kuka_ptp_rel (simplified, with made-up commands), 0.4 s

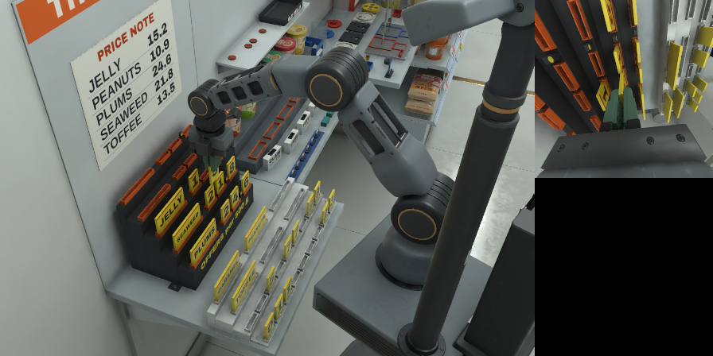R joints -12 37 84 0 58 -97, 574 106 1036, 1 1 -100, -95 -32 -1, 5. Torso joints 575. Base. Camera -229 786 1897, 51 -56 -66, -74 -67 0

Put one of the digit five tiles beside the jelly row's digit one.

PTP_REL {A1 2.33, A2 9.69, A3 -14.52, A4 -0.34, A5 4.85, A6 -2.17}
GRIP(0.0)
